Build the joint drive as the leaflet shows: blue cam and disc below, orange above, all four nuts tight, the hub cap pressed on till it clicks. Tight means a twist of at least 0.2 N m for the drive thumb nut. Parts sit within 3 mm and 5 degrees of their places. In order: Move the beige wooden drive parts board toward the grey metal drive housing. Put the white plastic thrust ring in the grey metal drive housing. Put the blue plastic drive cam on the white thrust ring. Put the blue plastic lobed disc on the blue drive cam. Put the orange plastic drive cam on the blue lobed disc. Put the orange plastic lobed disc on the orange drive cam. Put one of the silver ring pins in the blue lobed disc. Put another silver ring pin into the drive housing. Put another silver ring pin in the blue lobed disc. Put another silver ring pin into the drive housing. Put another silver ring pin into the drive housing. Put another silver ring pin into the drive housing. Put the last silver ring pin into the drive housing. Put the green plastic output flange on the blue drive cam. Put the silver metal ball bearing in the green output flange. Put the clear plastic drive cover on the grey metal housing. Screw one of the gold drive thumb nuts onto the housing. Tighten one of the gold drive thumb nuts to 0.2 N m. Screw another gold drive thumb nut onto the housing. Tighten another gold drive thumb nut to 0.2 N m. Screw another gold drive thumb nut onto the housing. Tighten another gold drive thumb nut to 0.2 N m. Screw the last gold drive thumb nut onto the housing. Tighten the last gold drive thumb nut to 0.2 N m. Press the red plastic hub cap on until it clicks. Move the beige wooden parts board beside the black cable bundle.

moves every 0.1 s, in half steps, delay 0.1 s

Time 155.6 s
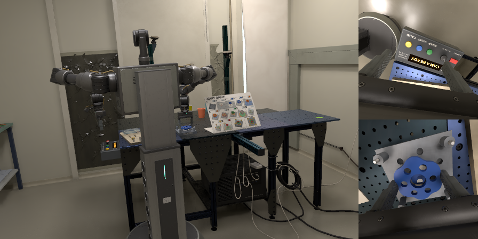C512 R504637802500600500402500478083e553533790 L354613740500600500464500593102e307518713

R500500500
R500504503
R500508503
R498510501
R500510500
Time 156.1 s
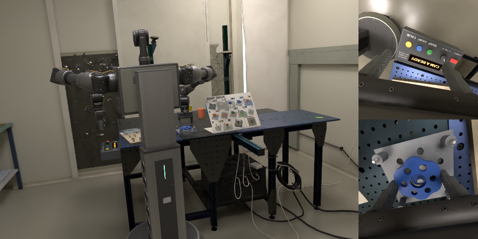C512 R504638802500600500402500478083e553534790 L354613740500600500464500593102e307518713

R500510500
R500510500
hold
R500502500
hold
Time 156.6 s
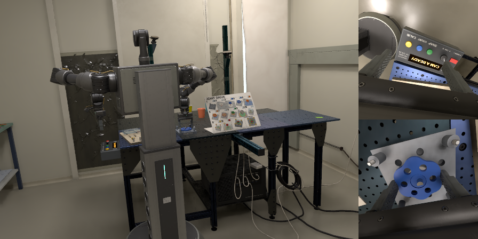C512 R504641802500600500402500478083e552535790 L354613740500600500464500593102e307518713

hold
R502500499498500501514
hold
hold
hold
R500498500
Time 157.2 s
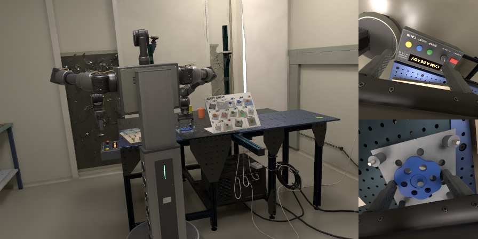C512 R504641802499600500402499478097e552535790 L354613740500600500464500593102e307518713

R500482500
R497460500500502500500
R481436504502508499500
R460420509499518498500
R424438517499532498500e433462530
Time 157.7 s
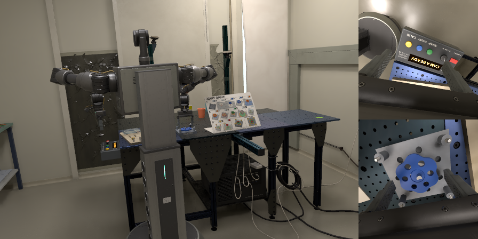C512 R503633803499600500402499480097e553531790 L354613740500600500464500593102e307518713

R392470525499546498500
R375492527499552498500
R375500527500554500500
R374500526500554500500
R378500525500554500500
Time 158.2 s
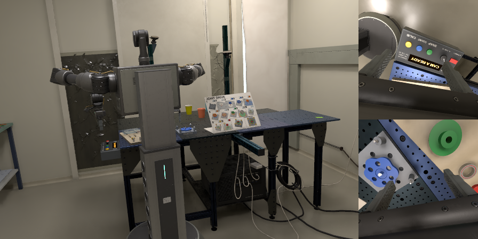C512 R476625809500600500402500520097e529528799 L354614740500600500464500593102e307518713

R376500526501554502500
R376500526503554500500e379510502
R376500526502554499500
R376498526500554500500e370506482
R375500525501554502500e364504474
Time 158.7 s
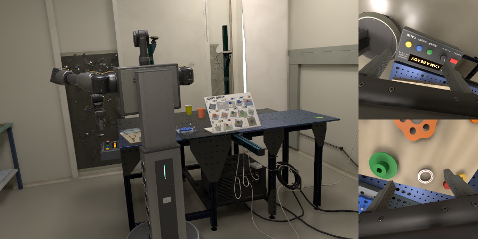C512 R444625816500600500424501564097e497531801 L354613740500600500464500593102e307518713

R381502526503550500500e363514460
R396514522503544500500e372530451
R419526518500534500500e388536442
R453532514501520502500e424538456
R479530508503510500500e460530472
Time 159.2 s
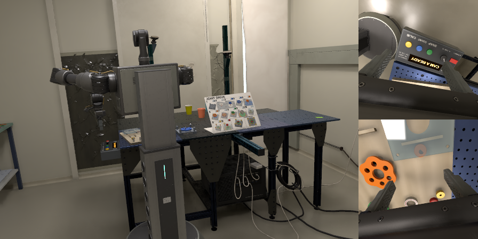C512 R415628822500600499457501590097e462537790 L354613740500600500464500593102e307518713

R496520505
hold
hold
hold
R499504498500500500460
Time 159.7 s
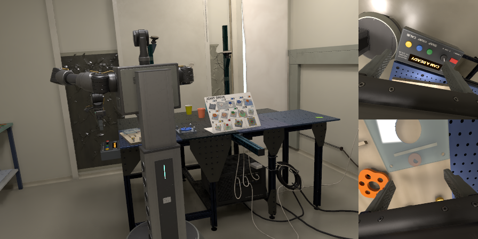C512 R412632824500600500461500592097e456541787 L354613740500600500464500593102e307518713

R499510498500500500460
R499522498500500500460
R499530498500498500460
R500538497500498500464
R500538500
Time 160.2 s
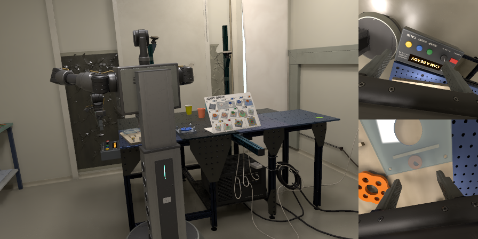C512 R412636823500600500461500592063e455544785 L354613740500600500464500593102e307518713

R500532500
R498520501
R495510496
R489502495
R487500495
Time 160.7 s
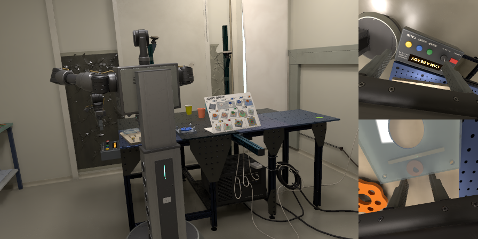C512 R411643823500600500460500592042e451550781 L354613740500600500464500593102e307518713

R485500493
R484500492
R484500492
R485500493
R490500497
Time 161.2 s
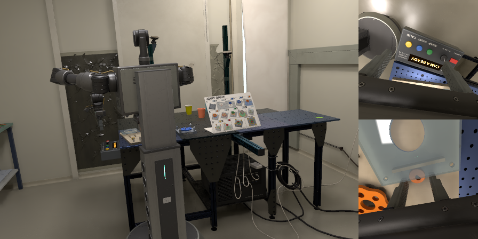C512 R408643821500600500460500592042e446552777 L354613740500600500464500593102e307518713

Re501496502
R500500500
hold
hold
hold
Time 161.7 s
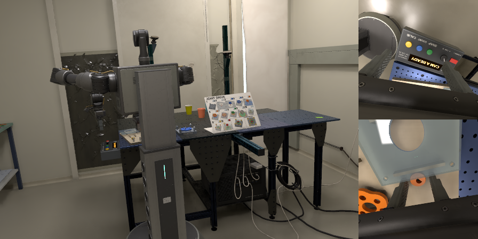C512 R406643821500600500460500592042e446551776 L354613740500600500464500593102e307518713

R500500500500500500476
R500500500
hold
hold
R503500500
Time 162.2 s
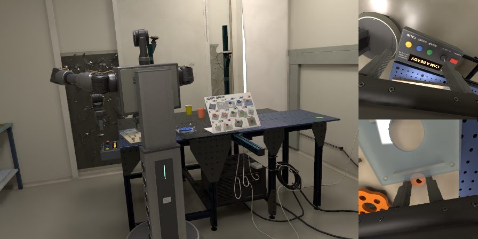C512 R406643821500600500460500592029e446551776 L354613740500600500464500593102e307518713

R508498501
R513498505
R517498507
R515498507
hold
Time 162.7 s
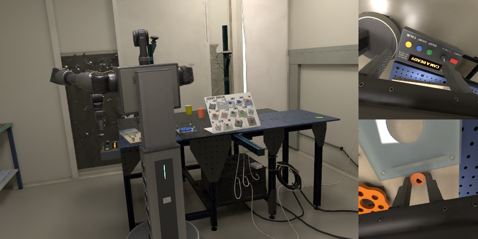C512 R409643822500600500461500592029e449550779 L354613740500600500464500593102e307518713

R503498500
R500498500
hold
hold
R500484500
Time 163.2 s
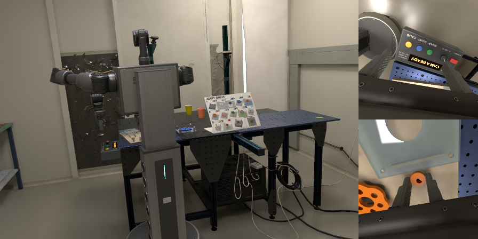C512 R410642822500600500460500592029e450550780 L354613740500600500464500593102e307518713

R502466499
R506436498500502500500
R517420496500504500500
R552430490498514501500
R591452482498522501500
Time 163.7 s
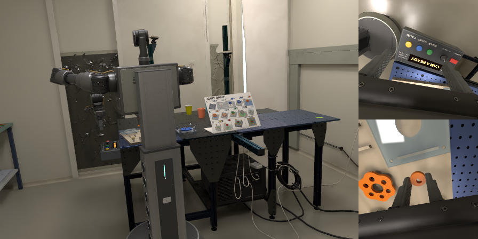C512 R412629822500600501463499593029e457540787 L354613740500600500464500593102e307518713

R613476479498528501500e643470563
R623492476498532501500e632464544
R627502471497532500500e628472532
R626500470499532498500
R624504471499532498500
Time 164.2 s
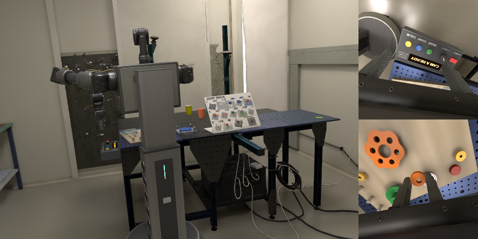C512 R442624815499600501488499599029e492530801 L354613740500600500465500594102e307517713

R626502474497534500500
R626502474497532500500
R626502474497532500500e623500486
R624500474499532498500e619498477
R622500472499532498500e617500468
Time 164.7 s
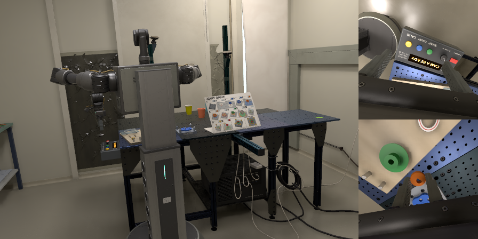C512 R474625808500600500518500598029e525531800 L354614740500600500464500593102e307518713

R615502475500530500500e611498463
R605514479500526500500
R579528483500520500500
R554540489499514498500
R525538494499508498500
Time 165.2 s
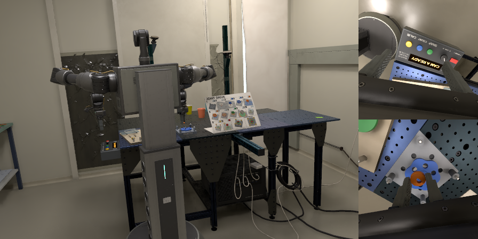C512 R500629802500600501540500592029e552532790 L354613740500600500464500593102e307518713

R508530497
R500516500
hold
hold
hold
R501504502
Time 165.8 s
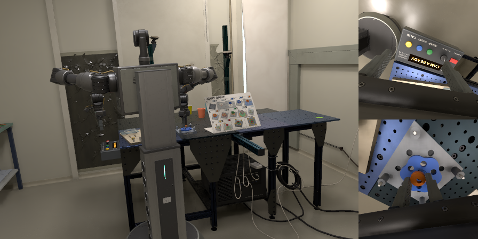C512 R502634802500600500542500591029e554536789 L354613740500600500464500593102e307518713

R504508502
R503510500
R502510499
R500510500
R500512500
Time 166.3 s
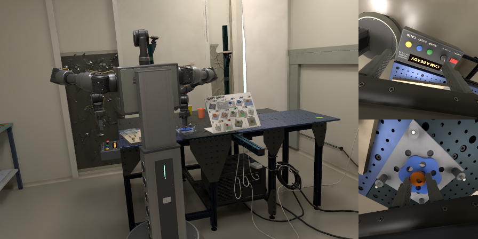C512 R503636802500600500542500591029e554537789 L354613740500600500464500593102e307518713

R500512500
R500510500
R500506500
hold
hold
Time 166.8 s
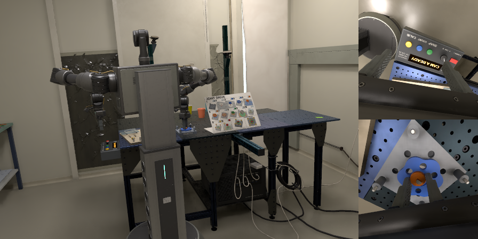C512 R503638802500600500542500591029e553539789 L354613740500600500464500593102e307518713

R500502500500500500540
R500502500500500500540
R500502500500500500540
R500500500500500500540
R500500500500500500540
R500498500500500500530
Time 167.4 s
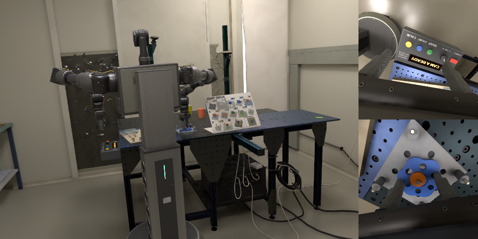C512 R503639802500600500542500591067e553539789 L354613740500600500464500593102e307518713

hold
hold
R500492500
R500476500
R490456497500498500500
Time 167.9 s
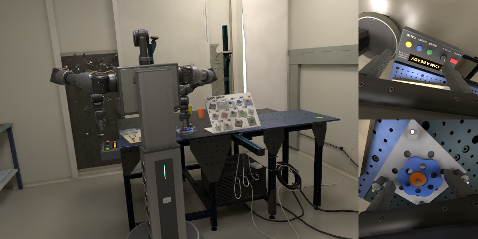C512 R503638802500600500542500591097e554538789 L354613740500600500464500593102e307518713

R470436496500492500500e485462510
R440436496500482500500e456460524 Le500502500
R409462493500472500500e420476539
R389486493500466500500
R379496492500464500500
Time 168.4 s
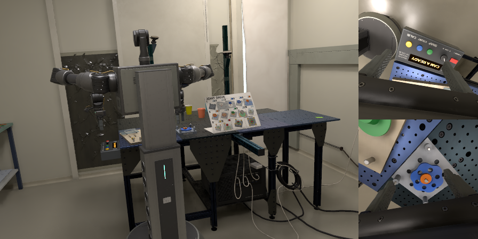C512 R491625801500600500531500595097e546531794 L354613740500600500464500593102e307518713

R381500491500464500500
R383500490500464500500
R383500490500464500500e380494514
R380498490500464500500
R384498492500464500500
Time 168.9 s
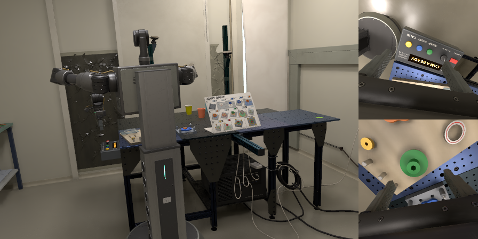C512 R460625799500600500498500600097e515531802 L354613740500600500464500593102e307518713

R387500492500466500500
R397504492501468502500
R412508494501472502500
R435514495501480502500
R460516496501488502500
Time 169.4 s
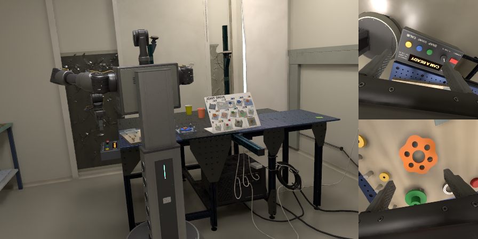C512 R432626798500600500468500595097e487532800 L354613740500600500464500593102e307518713

R482516498
hold
R501502502500500500500
hold
hold
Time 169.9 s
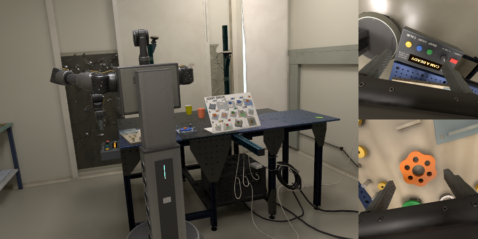C512 R426628797500600500463500593097e481534798 L354613740500600500464500593102e307518713

R500516500
R500532500
R502546499
R500548500e489528495
R500540500
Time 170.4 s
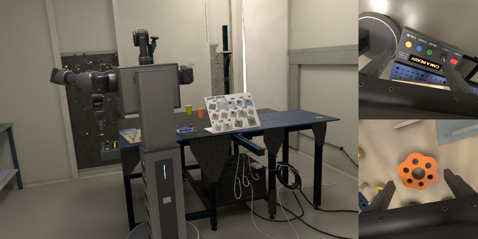C512 R426634797500600500463500593097e480538798 L354613740500600500464500593102e307518713

R500526500
hold
R502504499
hold
hold
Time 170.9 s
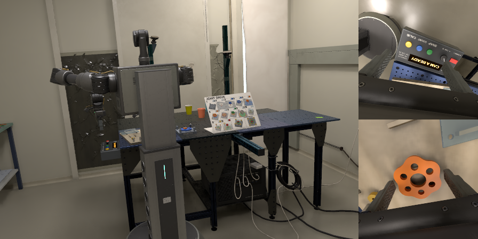C512 R426640798500600500463500593097e479542797 L354613740500600500464500593102e307518712

hold
R500500500500500500475
hold
hold
hold
hold
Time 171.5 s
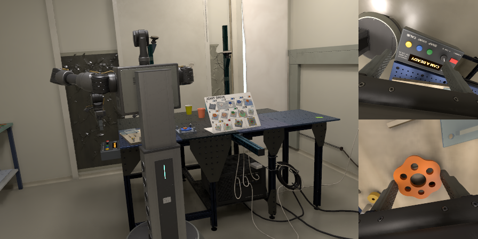C512 R426641798500600500463500593083e479542797 L354613740500600500464500593102e307518713

hold
R500496500
R500488500
R500478500
R502466499
R504454499
R510442500
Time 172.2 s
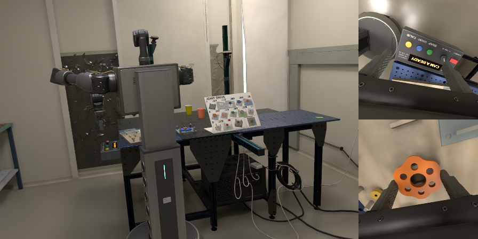C512 R426636798500600500463500593083e480539798 L354613740500600500464500593102e307518713

R531444502499502498500
R560458504499504498500
R588476506500506500500e584474519
R609490509500506500500
R619496509500506500500
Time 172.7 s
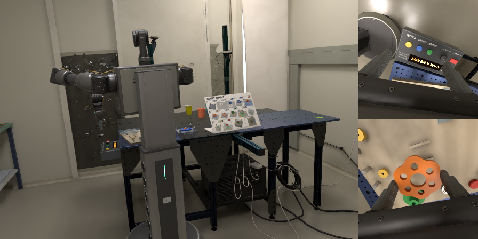C512 R438625798500600501466500594083e493531801 L354613740500600500464500593102e307518712

R623500508499508498500
R623500508499508498500
R623500508499508498500e618494487
R622498506500506500500e623490479
R622498506500506500500e618492470
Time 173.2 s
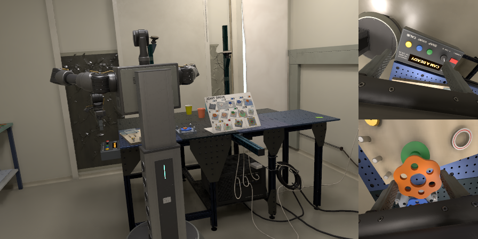C512 R470624800500600500472500596083e524529800 L354613740500600500464500593102e307518713

R618504507500506500500e614502463
R609512509499506498500e598506462
R585526506499506498500e570512470
R556540502
R528542502
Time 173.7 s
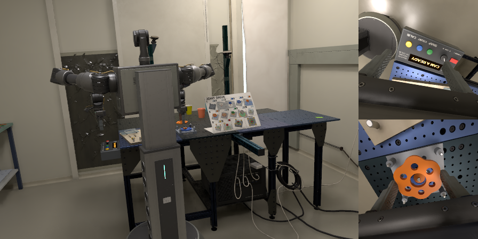C512 R499627801500600500477500597083e551530791 L354613740500600500464500593102e307518713

R510534503
R500520500
R499508498
hold
hold
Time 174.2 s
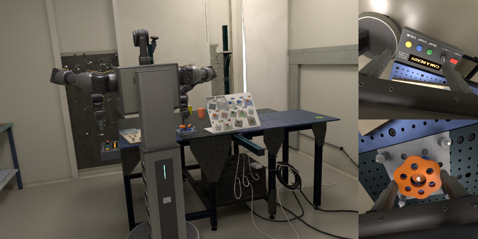C512 R502635802501600500478500597083e553534790 L354613740500600500464500593102e307518713

R500502500
R500506503501500502500
R500508503
R500510500
R502510499
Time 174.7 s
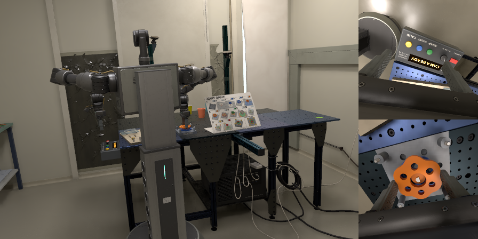C512 R502636802500600500478500597083e553535790 L354613740500600500464500593102e307518713

R500510500
R500510500
R499510498
hold
R500502500
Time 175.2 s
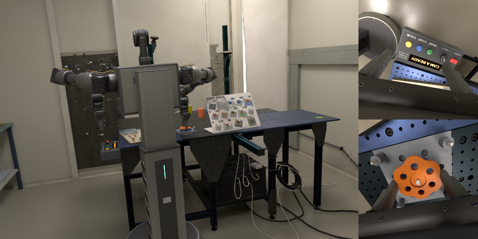C512 R502638802500600500478500597083e552537790 L354613740500600500464500593102e307518713

hold
hold
R500500500500500500514
hold
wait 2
R500498500
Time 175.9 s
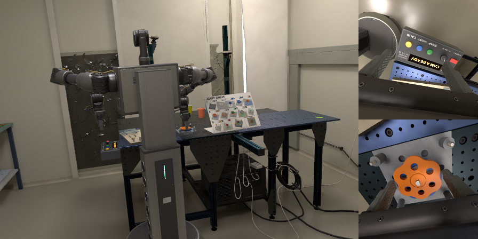C512 R502639802500600500478500597097e552537790 L354613740500600500464500593102e307518713

R500484500
R498466497
R486444488
R471432474e489460508
R444446456e461468521 Le500500500
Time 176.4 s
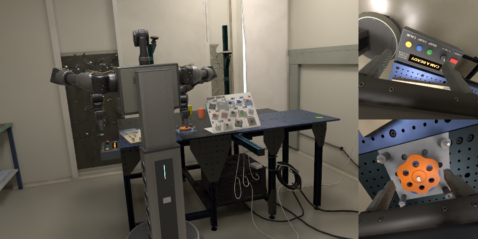C512 R501632801500600500478500598097e553533790 L354613740500600500464500593102e307518713

R424474438500498500500e434488532
R414494431e413502537
R419500435
R433502444499498498500
R446502455
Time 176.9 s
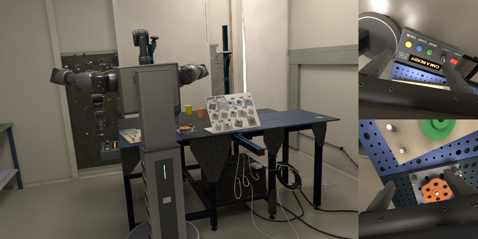C512 R483625786500600501477499597097e536530797 L354614740500600500464500593102e307518713

R462504468
R478506479
R490504490
hold
R500500500
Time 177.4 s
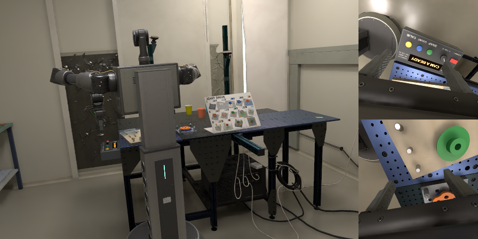C512 R474626779500600501476499597097e523532800 L354613740500600500464500593102e307518713

hold
hold
R500514500500500500460
R501532502498498501460
R502546499498498501460
R501550502500500500460
